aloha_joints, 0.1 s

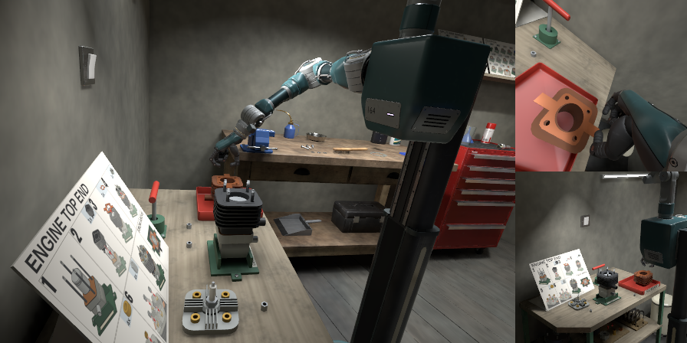R joints 64 92 -100 109 -131 29 -133, 407 -424 921, -8 1 -100, 99 -7 -8, 20, tips 16 22 106, 17 72 108, 6 43 74, -10 40 66, -21 39 59. Torso joints 818. Base. Camera 573 645 1265, -26 -92 -30, -97 23 12
[1.112, 1.600, -1.751, 1.904, -2.294, 0.503, -2.319, 0.21, 0.016, 0.022, 0.106, 0.017, 0.072, 0.108, 0.006, 0.043, 0.074, -0.010, 0.040, 0.066, -0.021, 0.039, 0.059, 0.818, 0.000, 0.000, 0.000]

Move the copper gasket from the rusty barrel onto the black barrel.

[1.077, 1.629, -1.803, 1.897, -2.506, 0.389, -2.136, 0.21, 0.016, 0.022, 0.106, 0.016, 0.071, 0.108, 0.006, 0.043, 0.075, -0.010, 0.040, 0.066, -0.021, 0.039, 0.060, 0.818, 0.000, 0.000, 0.000]
